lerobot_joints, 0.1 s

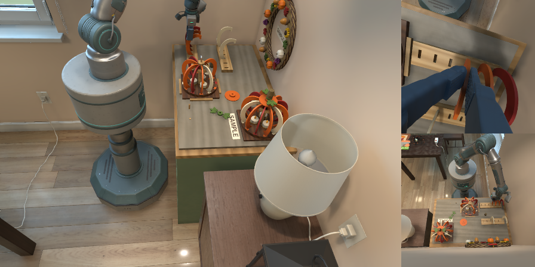R joints -42 36 108 3 38 39, 413 348 958, -4 0 -100, -1 100 0, 5. Torso joints 254. Base. Camera 321 -987 1755, 10 63 -77, 99 -8 6
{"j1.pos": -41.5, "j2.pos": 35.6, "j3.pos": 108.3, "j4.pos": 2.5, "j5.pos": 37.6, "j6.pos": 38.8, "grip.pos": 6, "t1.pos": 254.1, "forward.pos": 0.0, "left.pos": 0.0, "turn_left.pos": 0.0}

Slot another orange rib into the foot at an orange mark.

{"j1.pos": -41.3, "j2.pos": 32.2, "j3.pos": 107.9, "j4.pos": 2.2, "j5.pos": 41.5, "j6.pos": 37.9, "grip.pos": 0, "t1.pos": 254.1, "forward.pos": 0.0, "left.pos": 0.0, "turn_left.pos": 0.0}
